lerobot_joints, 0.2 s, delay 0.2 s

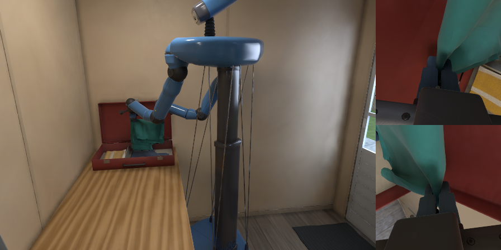R joints -35 21 89 -38 -95 -25, 581 -30 271, 50 -39 -77, 60 -48 63, 8. L joints 1 29 77 26 -74 -129, 722 130 288, 52 -41 -75, -59 47 -66, 8. Torso joints 836. Base. Camera -983 1154 785, 70 -66 -27, -69 -72 -2
{"right_j1.pos": -35.0, "right_j2.pos": 20.8, "right_j3.pos": 88.5, "right_j4.pos": -37.6, "right_j5.pos": -94.9, "right_j6.pos": -24.7, "right_grip.pos": 9, "left_j1.pos": 0.6, "left_j2.pos": 29.5, "left_j3.pos": 77.1, "left_j4.pos": 25.5, "left_j5.pos": -73.8, "left_j6.pos": -129.0, "left_grip.pos": 9, "t1.pos": 836.0, "forward.pos": 0.0, "left.pos": 0.0, "turn_left.pos": 0.0}

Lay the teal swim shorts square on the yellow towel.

{"right_j1.pos": -36.7, "right_j2.pos": 19.8, "right_j3.pos": 86.8, "right_j4.pos": -34.1, "right_j5.pos": -95.5, "right_j6.pos": -21.5, "right_grip.pos": 5, "left_j1.pos": 1.4, "left_j2.pos": 27.2, "left_j3.pos": 76.8, "left_j4.pos": 23.2, "left_j5.pos": -75.5, "left_j6.pos": -129.9, "left_grip.pos": 6, "t1.pos": 836.0, "forward.pos": 0.0, "left.pos": -0.1, "turn_left.pos": 0.0}
